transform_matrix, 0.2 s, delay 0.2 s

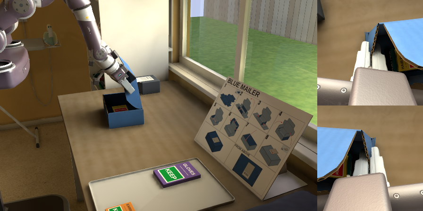R 561 -117 179, 57 8 -82, 20 -98 5, 7. L 569 128 180, 56 -14 -82, -32 -95 -5, 7. Base. Camera 301 -1415 667, 26 88 -39, 96 -29 -1
right matrix: 0.797 0.204 0.568 0.561 0.193 -0.978 0.080 -0.117 0.572 0.046 -0.819 0.179; gripper: 0.007
left matrix: 0.765 -0.318 0.561 0.569 -0.288 -0.947 -0.144 0.128 0.577 -0.051 -0.815 0.180; gripper: 0.007
base: 0.000 0.000 0.000

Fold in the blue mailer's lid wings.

right matrix: 0.769 -0.123 0.628 0.552 -0.101 -0.992 -0.071 -0.104 0.632 -0.009 -0.775 0.173; gripper: 0.000
left matrix: 0.769 -0.002 0.639 0.559 0.012 -1.000 -0.018 0.113 0.639 0.022 -0.769 0.175; gripper: 0.000
